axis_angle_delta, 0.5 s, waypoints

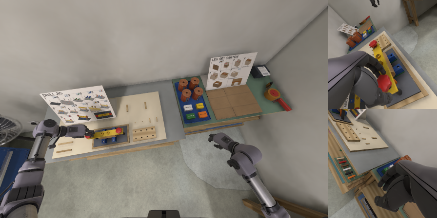R 310 -319 187, 0 0 -100, 82 57 0, 22, tips 15 29 124, 22 66 126, 5 65 125, -11 40 66, -27 38 60. L 361 533 152, -1 2 -100, -24 97 2, 46, tips 14 -16 124, 23 -77 125, 5 -77 125, -12 -42 61, -27 -37 56. Base. Head 0 66. Camera 219 0 928, 41 0 -91, 0 -100 0

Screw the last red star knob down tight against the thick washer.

right position: 0.0 0.0 0.0; rotation: -0.87 -0.47 -0.14 0.1; gripper: 2.1; thumb: 0.0 0.1 0.0; index: 0.0 0.1 0.0; middle: 0.0 0.0 0.0; ring: 0.0 0.0 0.0; little: 0.0 0.0 -0.1
left position: 0.1 -0.1 0.1; rotation: 0.00 -0.01 1.00 51.8; gripper: 4.6; thumb: 0.0 0.0 0.0; index: 0.0 0.0 0.0; middle: 0.0 0.0 0.0; ring: 0.0 0.2 0.5; little: 0.0 0.0 0.3
base: 0.0 0.0 0.0
